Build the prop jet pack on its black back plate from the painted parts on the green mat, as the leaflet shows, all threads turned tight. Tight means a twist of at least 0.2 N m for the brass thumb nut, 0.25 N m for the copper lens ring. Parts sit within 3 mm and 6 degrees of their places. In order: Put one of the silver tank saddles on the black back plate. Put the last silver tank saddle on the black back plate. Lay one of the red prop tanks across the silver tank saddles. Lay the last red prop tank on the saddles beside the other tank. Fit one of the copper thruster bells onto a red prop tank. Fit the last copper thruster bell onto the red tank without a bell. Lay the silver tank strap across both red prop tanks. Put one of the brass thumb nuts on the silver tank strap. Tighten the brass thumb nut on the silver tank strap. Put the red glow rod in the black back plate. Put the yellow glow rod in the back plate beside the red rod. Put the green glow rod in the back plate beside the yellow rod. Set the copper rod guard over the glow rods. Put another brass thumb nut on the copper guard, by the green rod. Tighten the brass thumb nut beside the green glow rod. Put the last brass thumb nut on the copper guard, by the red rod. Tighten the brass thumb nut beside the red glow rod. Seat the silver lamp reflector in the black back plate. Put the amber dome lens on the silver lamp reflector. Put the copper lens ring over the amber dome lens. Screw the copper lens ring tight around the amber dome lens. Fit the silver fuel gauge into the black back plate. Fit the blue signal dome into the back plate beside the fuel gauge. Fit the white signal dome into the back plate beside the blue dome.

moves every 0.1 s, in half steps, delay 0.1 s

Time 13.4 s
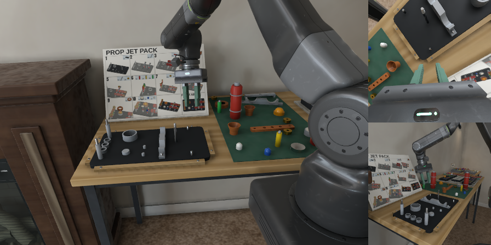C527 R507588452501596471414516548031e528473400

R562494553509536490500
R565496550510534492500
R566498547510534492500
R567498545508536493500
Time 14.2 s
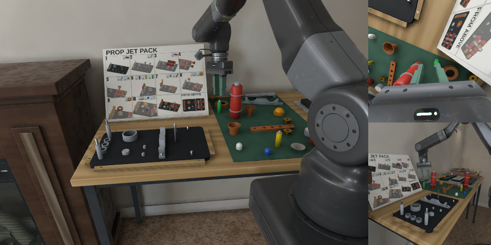C527 R533587473501598482451516586031e543476409

R572508536510534494500
R573508534509536496500
R573510532509536496500
R574510529509536496500
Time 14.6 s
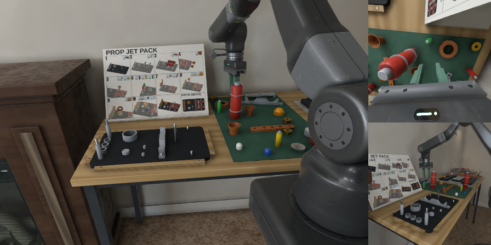C527 R550589483500599490481510598031e551478413

R574510529509536496500
R574512529508536499500
R576516530508534499500
R582520534508530499500
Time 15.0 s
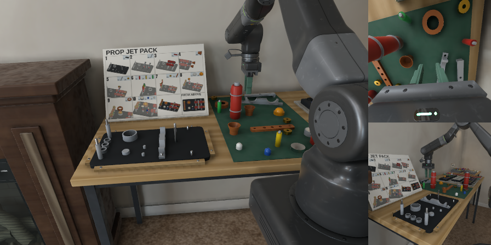C527 R565592489500600495505505600031e559480416

R574524529506522500500
R553530520
R528522511
R509510501
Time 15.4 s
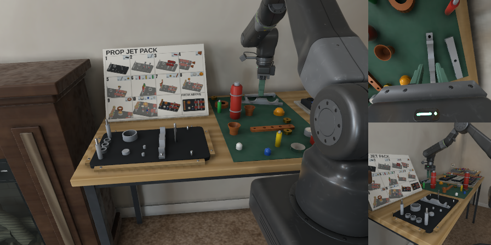C527 R582598497500600500525500597031e568487421

hold
R499498498500502500500
hold
hold
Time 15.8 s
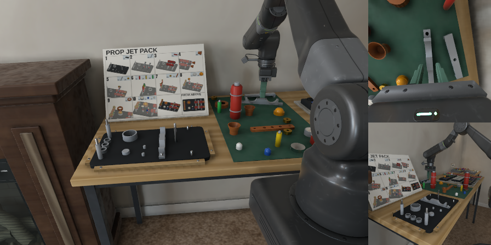C527 R583599497500600500525500597031e568488422

R497518499
R497538499
R497540499
R499528498
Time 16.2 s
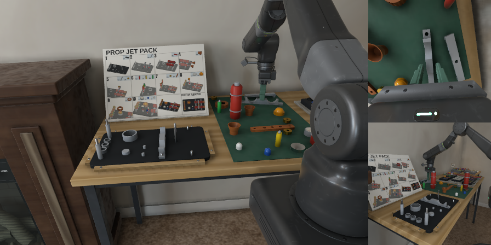C527 R583604497500600500526500597031e568490424

R499514498
R499502498
hold
hold
